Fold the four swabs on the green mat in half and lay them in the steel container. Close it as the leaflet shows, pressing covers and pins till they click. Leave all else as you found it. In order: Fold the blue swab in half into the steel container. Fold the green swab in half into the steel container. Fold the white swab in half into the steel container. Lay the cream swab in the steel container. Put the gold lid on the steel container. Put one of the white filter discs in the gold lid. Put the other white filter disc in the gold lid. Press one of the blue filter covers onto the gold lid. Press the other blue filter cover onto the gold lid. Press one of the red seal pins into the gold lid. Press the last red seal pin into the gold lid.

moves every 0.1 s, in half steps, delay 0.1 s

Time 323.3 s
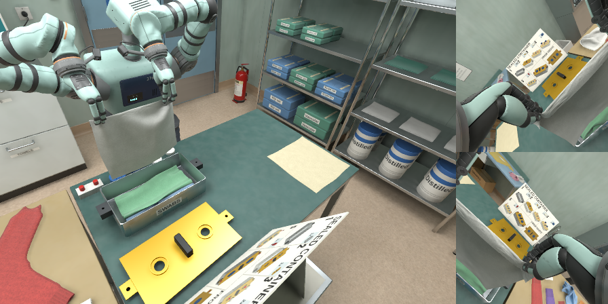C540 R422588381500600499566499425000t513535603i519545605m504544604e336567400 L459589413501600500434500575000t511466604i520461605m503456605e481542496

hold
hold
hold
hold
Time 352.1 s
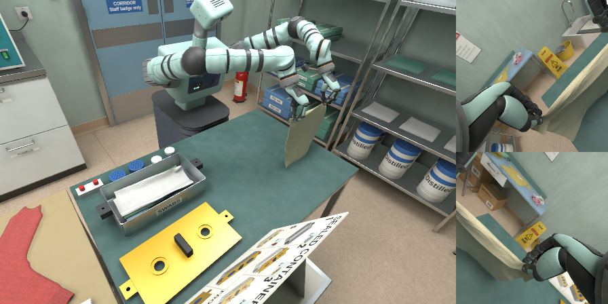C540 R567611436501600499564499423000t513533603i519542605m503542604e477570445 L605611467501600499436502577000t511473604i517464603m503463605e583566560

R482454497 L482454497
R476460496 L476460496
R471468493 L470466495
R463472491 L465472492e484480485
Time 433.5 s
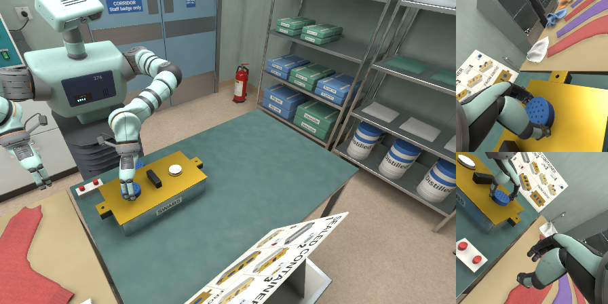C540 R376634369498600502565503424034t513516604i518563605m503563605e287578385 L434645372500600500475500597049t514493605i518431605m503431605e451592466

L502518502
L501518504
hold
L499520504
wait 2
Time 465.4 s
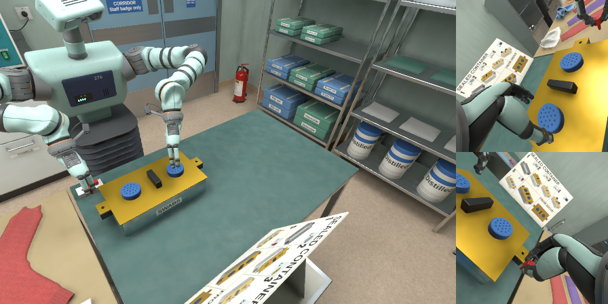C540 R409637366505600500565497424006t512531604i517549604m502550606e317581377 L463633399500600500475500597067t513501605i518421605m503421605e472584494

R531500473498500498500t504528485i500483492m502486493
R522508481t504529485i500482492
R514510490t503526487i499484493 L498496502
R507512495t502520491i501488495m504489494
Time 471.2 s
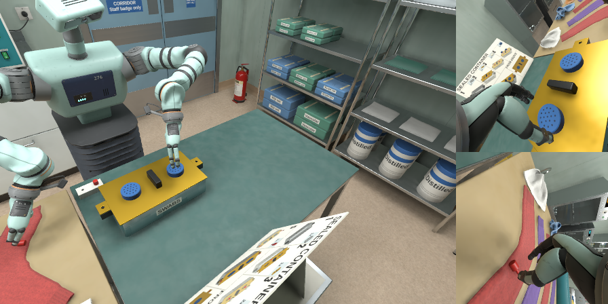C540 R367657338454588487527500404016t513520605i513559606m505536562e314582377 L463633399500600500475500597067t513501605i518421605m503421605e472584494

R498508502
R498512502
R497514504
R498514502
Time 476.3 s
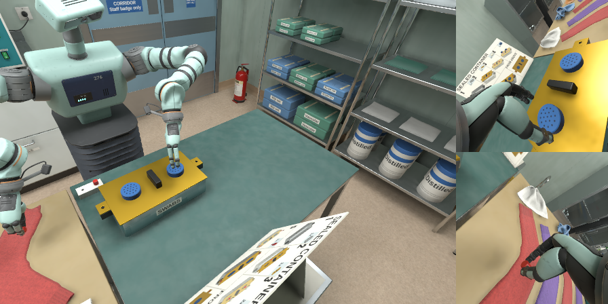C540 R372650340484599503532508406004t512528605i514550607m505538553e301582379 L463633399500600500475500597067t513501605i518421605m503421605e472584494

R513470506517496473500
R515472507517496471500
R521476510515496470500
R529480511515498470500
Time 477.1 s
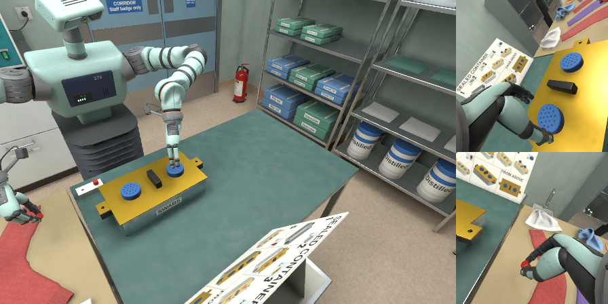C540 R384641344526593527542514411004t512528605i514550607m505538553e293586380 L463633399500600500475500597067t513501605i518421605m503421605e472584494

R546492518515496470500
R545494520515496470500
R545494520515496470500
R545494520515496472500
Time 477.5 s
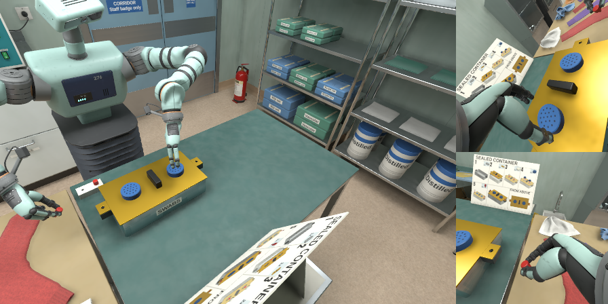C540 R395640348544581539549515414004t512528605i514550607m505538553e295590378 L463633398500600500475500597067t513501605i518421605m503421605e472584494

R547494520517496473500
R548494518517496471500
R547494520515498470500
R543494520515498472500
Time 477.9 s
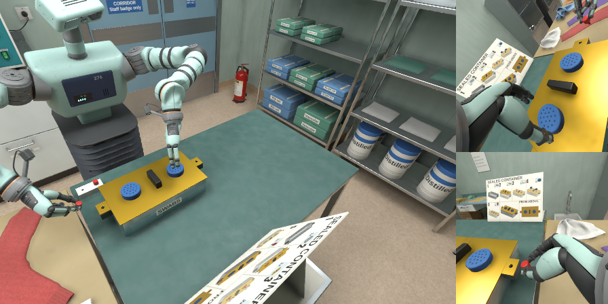C540 R406638352559563550555515418004t512528605i514550607m505538553e298597376 L463633399500600500475500597067t513501605i518421605m503421605e472584494

R538500517513496474500
R530508513512498478500
R520512512509500485500
R513510508506500489500
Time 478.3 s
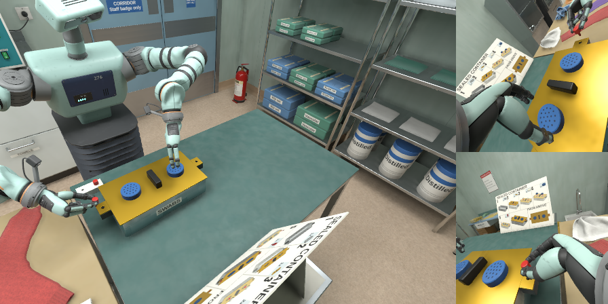C540 R415639356568545557559512420004t512528605i514550607m505538553e302608375 L463633399500600500475500597067t513501605i518421605m503421605e472584494

R507504507
hold
hold
hold
hold
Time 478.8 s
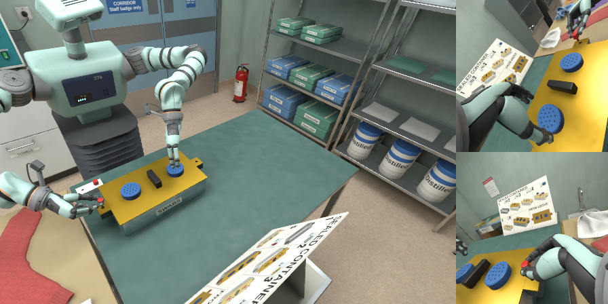C540 R417640356570540559560512421004t512528605i514550607m505538553e303612375 L463633399500600500475500597067t513501605i518421605m503421605e472584494

R500498502501500496500
R497500504501500492500
R495500503502500490500
R495500503502500490500
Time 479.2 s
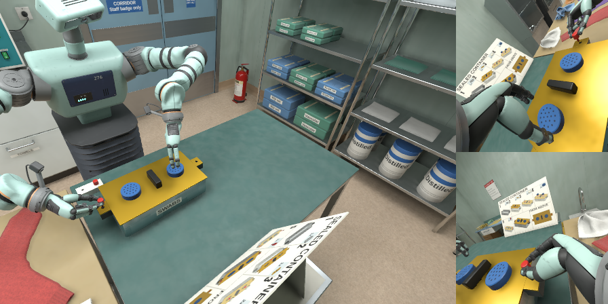C540 R417641356572537559560510421004t512528605i514550607m505538553e303614376 L463633399500600500475500597067t513501605i518421605m503421605e472584494

R495500503502502490500
R495500503502502490500
hold
R499496504
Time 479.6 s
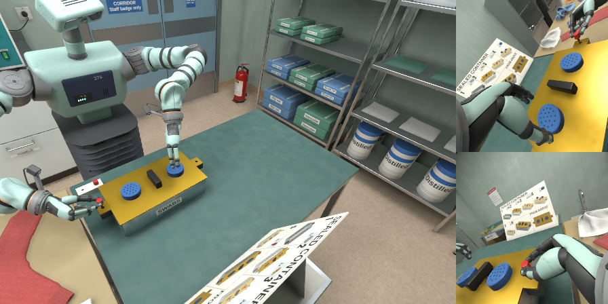C540 R416641356574531559560507420004t512528605i514550607m505538553e301620377 L463633399500600500475500597067t513501605i518421605m503421605e472584494

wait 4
R499498504
R499500504
R500502502
R500502502
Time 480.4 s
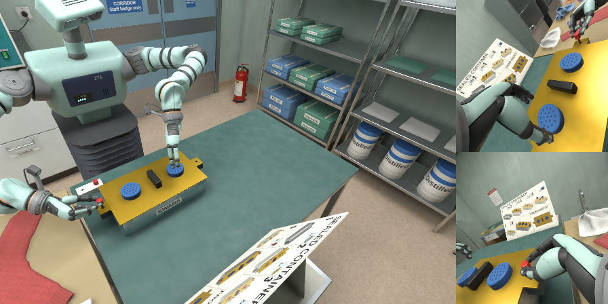C540 R416641357575531559560507420004t512528605i514550607m505538553e301621377 L463633399500600500475500597067t513501605i518421605m503421605e472584494

R500502502
R500504502500500500500
hold
R499498504
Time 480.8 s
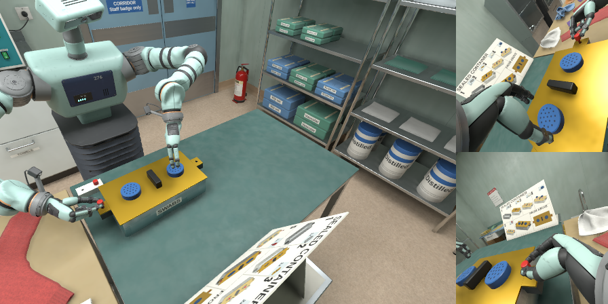C540 R416643356575531559560507420004t512528605i514550607m505538553e301622377 L463633399500600500475500597067t513501605i518421605m503421605e472584494

hold
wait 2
R500498502
R500500502
R499500504
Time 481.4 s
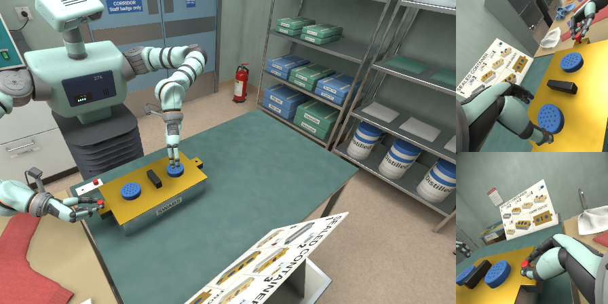C540 R416643356575531559560507420004t512528605i514550607m505538553e301622377 L463633399500600500475500597067t513501605i518421605m503421605e472584494

R499500504
R499500504
R500500502
R502502502
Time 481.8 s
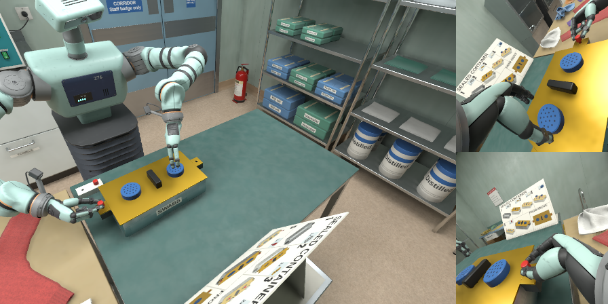C540 R416644357575531559560507420004t512528605i514550607m505538553e301623377 L463633399500600500475500597067t513501605i518421605m503421605e472584494

hold
R499500504
R497500504
R499500504
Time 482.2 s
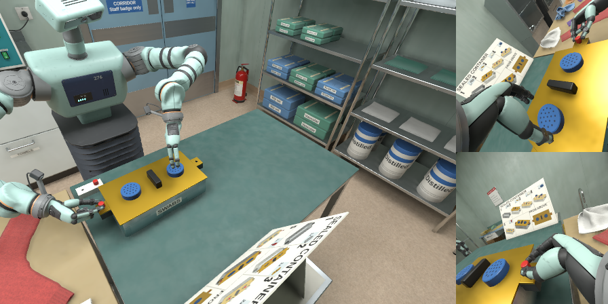C540 R416645357575531559560507420004t512527605i514550607m505538553e301624378 L463633399500600500475500597067t513501605i518421605m503421605e472584494

R500500502
hold
hold
L500502502
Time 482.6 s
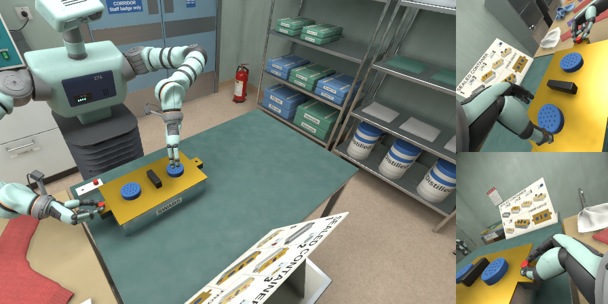C540 R416646357575531559560507420004t512527605i514550607m505538553e301624378 L463633399500600500475500597067t513501605i518421605m503421605e472584494

L500510502
L499516504
L499522504
L500528502
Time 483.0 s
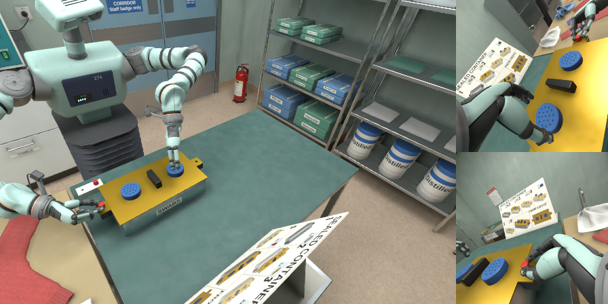C540 R416646357575531559560507420004t512527605i514550607m505538553e301624378 L463636399500600500475500597067t513501605i518421605m503421605e472585494

L500532502
L499530504
L499526504
L500518502
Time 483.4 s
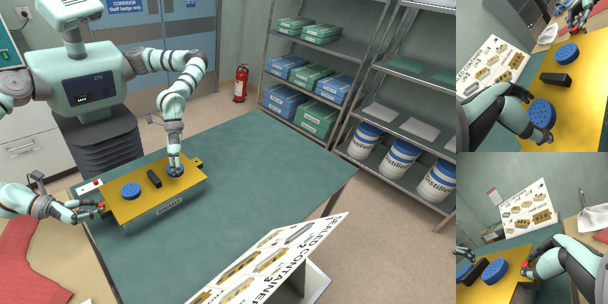C540 R416646357574531559560507420004t512527605i514550607m505538553e301624378 L463643399500600500475500597067t513501605i518421605m503421605e473589494

L500512502
hold
hold
hold
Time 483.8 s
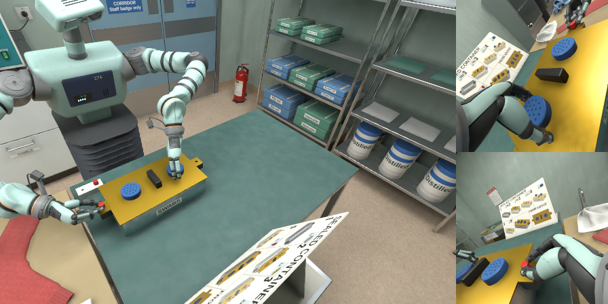C540 R416646357574531559560507420004t512527605i514550607m505538553e301624378 L463646399500600500475500597067t513501605i518421605m503421605e473591493

L497498504
L499500504
L500502502
L500504502
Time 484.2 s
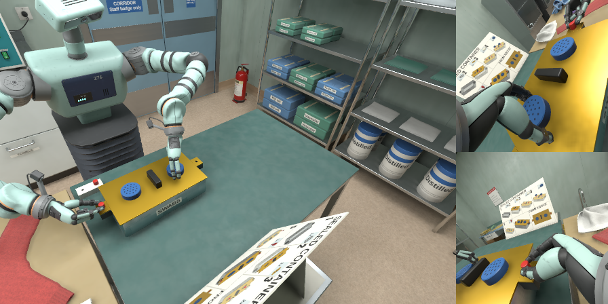C540 R416646357575531559560507420004t512527605i514550607m505538553e301624378 L463646399500600500475500597067t513501605i518421605m503421605e473591494

hold
Lm501500500
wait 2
R501500504t503520493i503480492m500500501
R499506504t504531486i505470484
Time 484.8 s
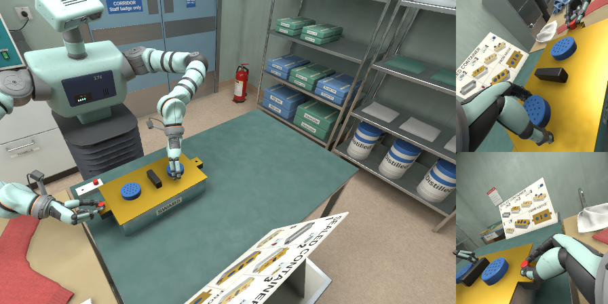C540 R416646357575531559560507420004t512527605i514550607m505538553e301624378 L463647399500600500475500597067t513501605i518421605m503421605e473591493

R500508502t505536482i507465480 Lm501500501
R500508502i508465479
R500510502m500500499
R502512502
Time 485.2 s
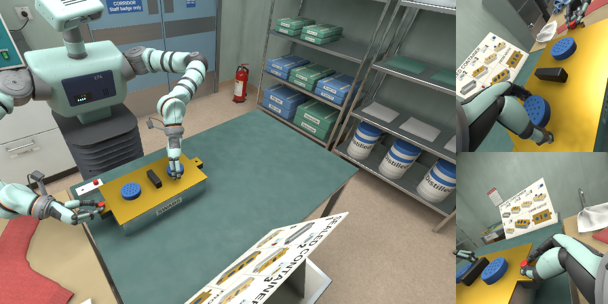C540 R416646357575531559560507420003t513528605i514549606m505538554e301625378 L463647399501600500475501597067t513501605i518421605m503420605e473591493

hold
R502512502
R501514504
hold
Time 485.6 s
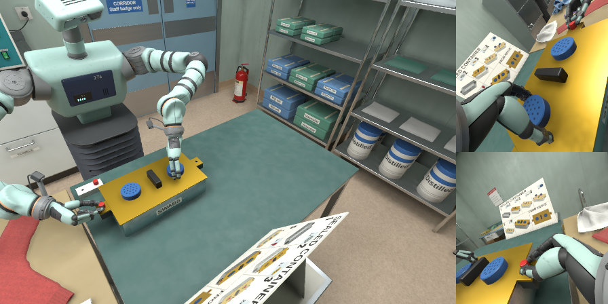C540 R416647356575531559560506420003t514528605i514548606m505538553e302626378 L463647399501600499475501597067t513501605i518421605m504420605e473591493

R501514504 L500504500m500501501
hold
Lm500501501
R501514504
R501516504
hold
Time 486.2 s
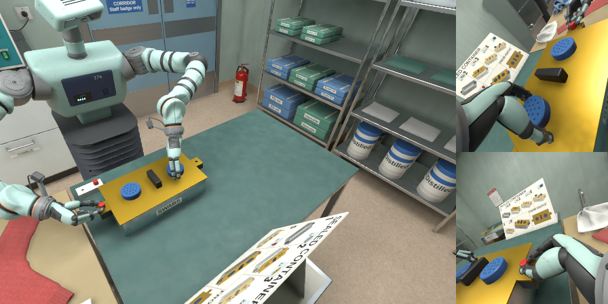C540 R416647356575531559560506420003t515528605i514548606m505538553e302626378 L463647399501600499475501597067t513501605i518421605m504421605e473591493

R501514504
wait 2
R501516504t503541476i508461473 Lm500501500
R501518504t503542474i509460471 L500502502
R501520504
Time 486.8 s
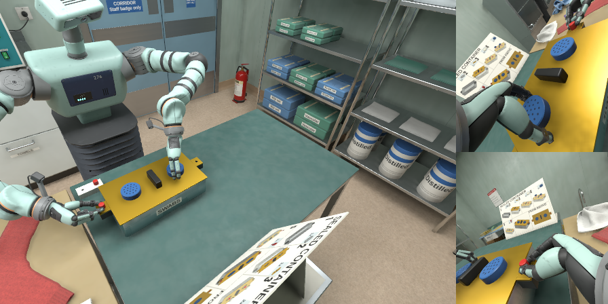C540 R416647356575530559560506420003t516528605i514548606m505538553e302627378 L463647399501600499475501597067t513501605i518421605m503421605e473591493

R501520504 L502504500
L502504500
R505522507
hold
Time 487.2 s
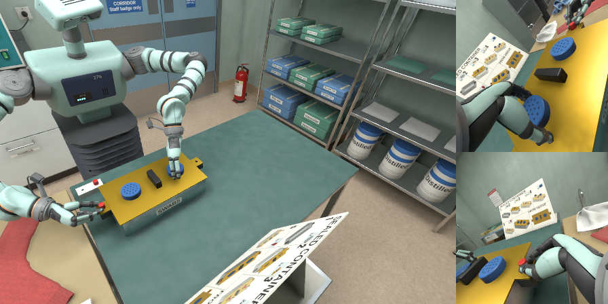C540 R415648356575530559560506420002t517529605i514548606m505538553e302627378 L462647399501600499475501597067t513501605i518421605m503420605e473591493

R505522507 Lm501502501
R505524507
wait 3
R505526507 Lm500503500
hold
hold
R505524507
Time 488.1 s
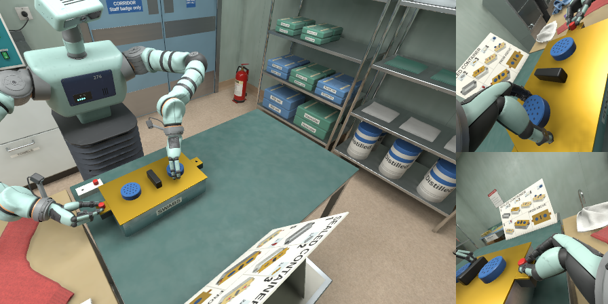C540 R415648356575530558560505420002t518529605i515548606m505538553e302628379 L462647399501600499475501597067t513501605i518421605m503421605e473592493

hold
R505526507
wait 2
R504508503502500502500 L502506500
R505516505501498504500
R505516507e506508501
R505514507e504508503 L502504502
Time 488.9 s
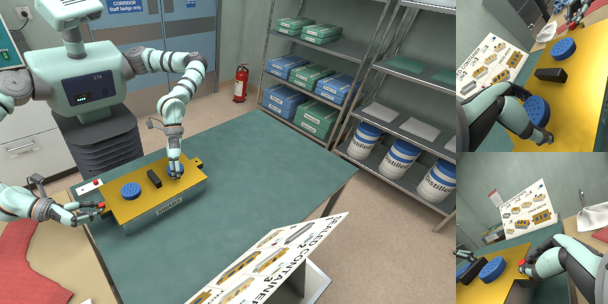C540 R415648356575530559560505420002t517528605i514547606m505538553e302628379 L462647399501600499475501597067t513501605i518421605m503421605e473592493

R505510507501500504500e504504501 Lt500499500
R505508507e504500501
R505506507e504502501 Lm500501501
hold
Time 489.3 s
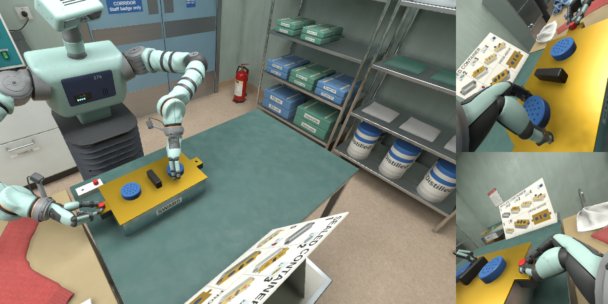C540 R415647356575531559560506420002t517528605i514547606m505538553e302628379 L463647399501600499475501597067t513501605i518421605m504422605e473591493

R505508507
hold
Lm501500500
hold
Lm500499500
hold
Rt502539477i508463475 L500506502
R505504507t502536481i507466479
R505500507t501533483i506469482
R505498507t501531485i506471484
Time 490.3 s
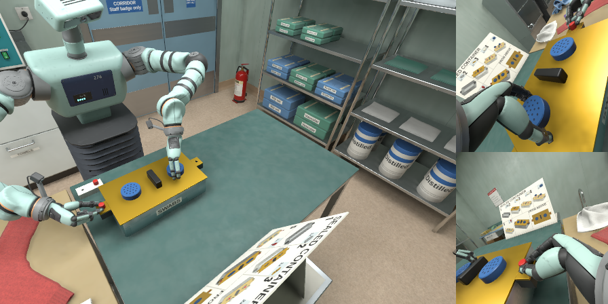C540 R415647356575531559560506420002t516528605i514548606m505538553e302628379 L462647399501600500475501597066t512500604i518421605m503422605e473591493

R505496507t501529486i505472485 L502504502
Rt501528487i505473486 Lm501498501
R503496507t502527488i505474487
Lm501497501
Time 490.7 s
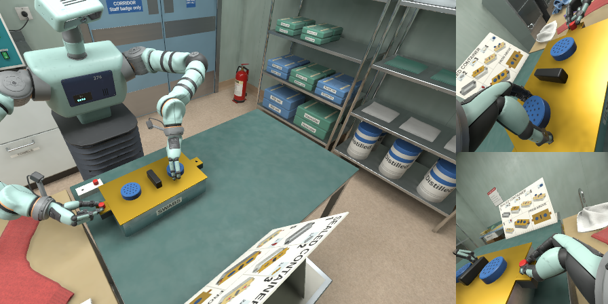C540 R415647356575531559560506420002t515528605i514548606m505538553e301627378 L463647398501600500475501597066t513501604i518421605m503423605e473591493

Rt503526489i505475488
Lm500496501
hold
Ri505476488
Lm500496501
hold
R503496505t504525490i505476489 Lm500495501
R503492505
hold
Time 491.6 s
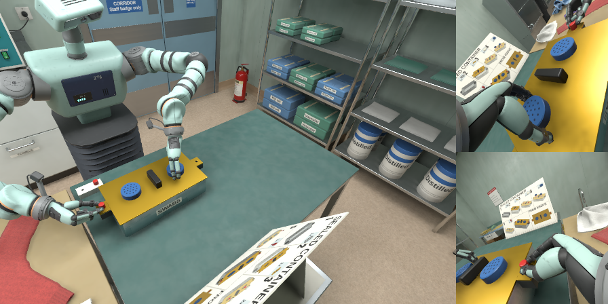C540 R415647356575531559560507420003t514528605i513548606m505538553e301627378 L463647398501600499475501597066t513500604i518421605m504422605e473591494

hold
L499504504m500495500
hold
hold
R501496504
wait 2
Rt506525490
Rt505522491i504479491 Lm500498501
Rt502509497i502491497
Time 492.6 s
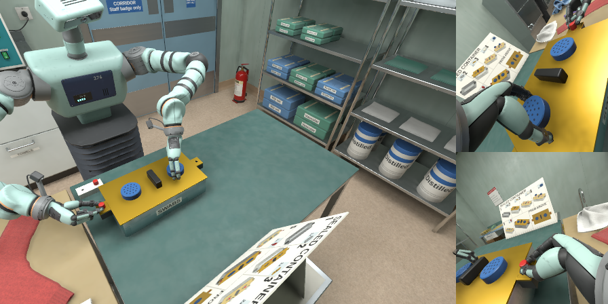C540 R415647356574531559560507420003t514528605i513549606m505538553e301627378 L462647398501600499475501597068t513500604i518421605m504420605e473591494

Rt499500500i500501500
Rt500499500i500501500 Lm500499500
Rt500498500i500501500
Rt501498500i500501500
Rt500496499i499504499
R500498502t500492499i499509498m500500502 Lm499500501
Rt499491499i499511498m500499506
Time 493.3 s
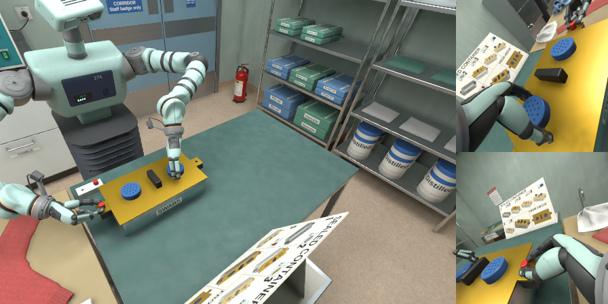C540 R416646357574531559560507421008t514525605i513552606m505538553e301627378 L463647399501600499475501597068t513500604i518421605m504419605e473591493

Rt499494500i500508500m500499505
Rm500499506 Lm499501501
Ri501500501m500500505
Ri500499500 Lm500501500
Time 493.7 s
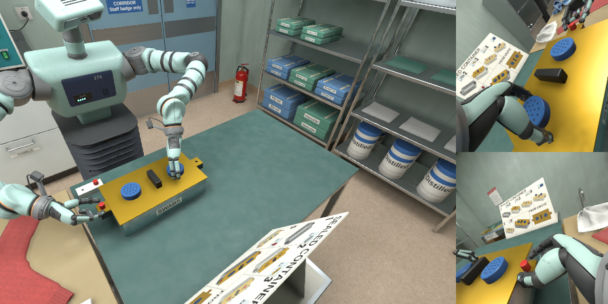C540 R415646357574531559560507421020t513517605i512562605m505536558e301627378 L462647398501600499475501597068t513500604i518421605m503420605e473591493

hold
Lm500501500
Lm500502501
hold
R498490500 L501498504
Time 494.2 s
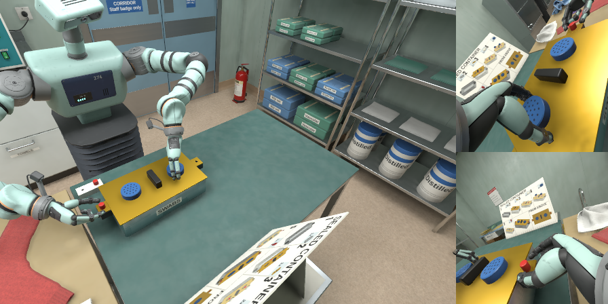C540 R416647357574531559560507421020t513517605i513562605m505537562e301627378 L462647398501600499475501597068t513500604i518421605m503420605e473591493

R494484497 L501492504
R489476492 L500484502
R484470487 L498474502m500501500
R479462478495500507500 L495468505m500500499
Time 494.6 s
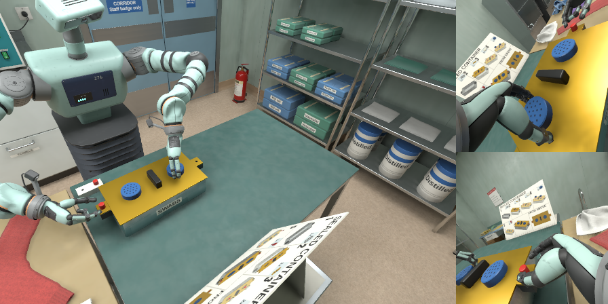C540 R414643354574531559560507420020t513517605i513562605m505537562e300625378 L463645398500600500475500597067t513500604i518421605m503422606e473590494

R480456472489500514500 L495468507m500499499
R483454467485498518500 L495468507
R486454465482498519500 L493470507
R487458469484498520500 L493474505
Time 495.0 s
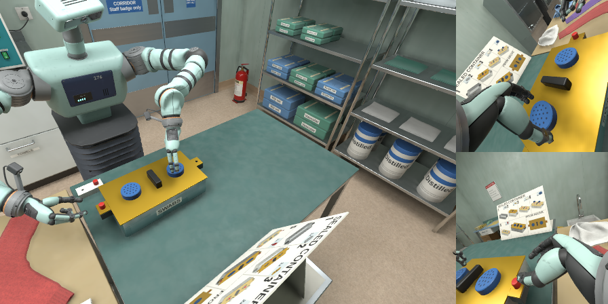C540 R410635347570544557560506420020t513517605i513562605m505537562e299616377 L462638399500600500475500597067t513500604i518421605m503421605e473587494

R488464476487498516500 L495478505
R491472482488500512500 L495482505
R494480489492500509500 L495486505
R497486495
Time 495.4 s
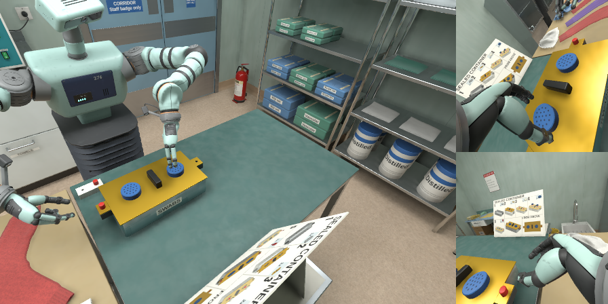C540 R407629341564557552560506420020t513517605i513562605m505537562e301607375 L460634400500600500475500597067t513500604i518421605m503421605e472585495

R498494500498500502500
hold
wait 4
R501498504
hold
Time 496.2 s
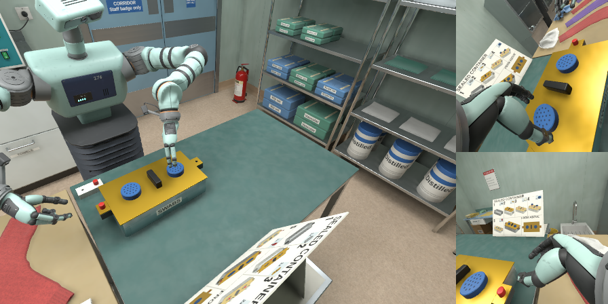C540 R407628341563558552560505420020t513517605i513562605m505537562e301606375 L460634400500600500475500597067t513500604i518421605m503421605e472584495

R501496504
hold
R499496504
hold
Lt500502500i499498500m500509499
Lt500505500i497494500m500526490
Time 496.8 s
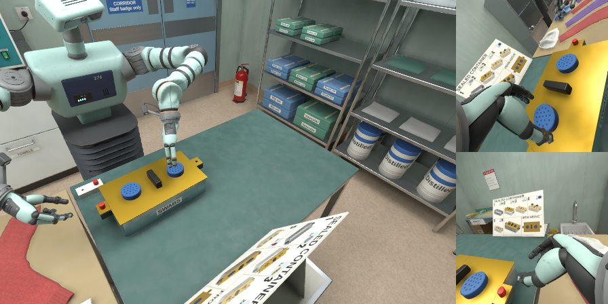C540 R407628341563558552560506420020t513517605i513562605m505537562e302606375 L460634400500600500475500597067t513500604i518421605m503421605e472584495

Lt500508499i496492499m501540470
Lt500508499i496493498m502533464
Lt500506499m502518471
hold
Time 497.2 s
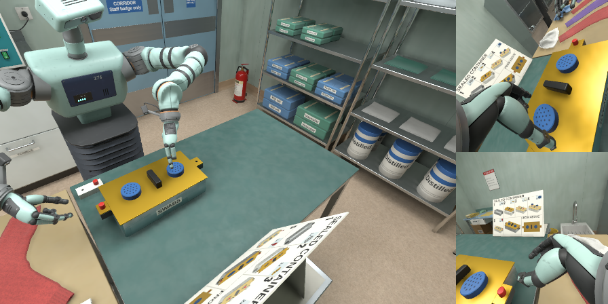C540 R407628341563558552560506420020t513517605i513562605m505537562e302606375 L460634400500600500475500597059t513509604i514413605m505461575e472584495

Lm500502494
Lm500501495
L496496501t500496501i500504500m500500496
L486496502t500490501i500510500
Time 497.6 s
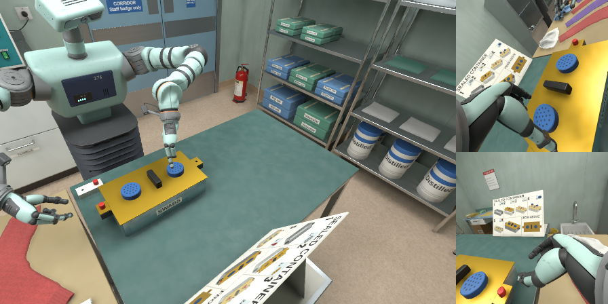C540 R407628341563558552560506420020t513517605i513562605m505537562e302606375 L460634400500600500475500597059t513511603i513415605m505464564e472584495

L474496499t500488501i500511500
L464496498t500487500
L450494497t500488500i500507499
L438494495t500488500i500511500
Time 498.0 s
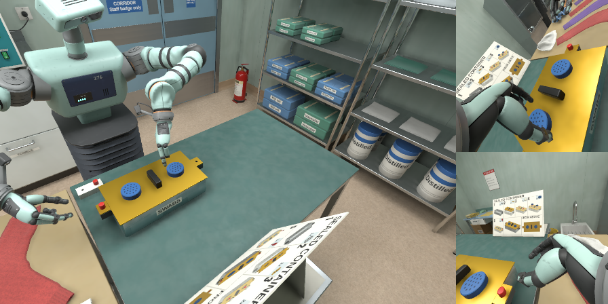C540 R407628341563558552560506420020t513517605i513562605m505537562e302606375 L454633399500600500475500597039t513497604i513427605m505463563e471583493

L430494492t500487500i500512500
L428494492t500497500i500504500
L430494494t500496500i500504500m500500499
L430494494t500501500i500503500
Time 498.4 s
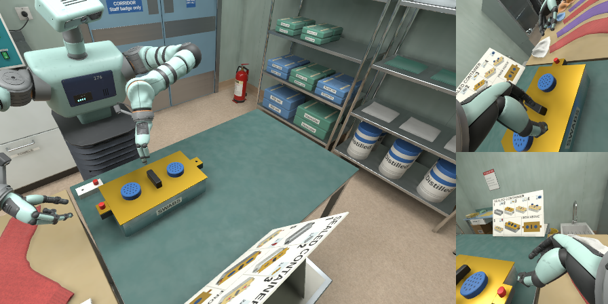C540 R407628341563558552560506420020t513517605i513562605m505537562e302606375 L438633397501600500475500597024t513486605i513437605m505463563e467580487

L428494494t500497500e468484464
L428494494500498502500t500496500
L430496494t500497500i500503500
L434502495t500499500i499500500m500500501
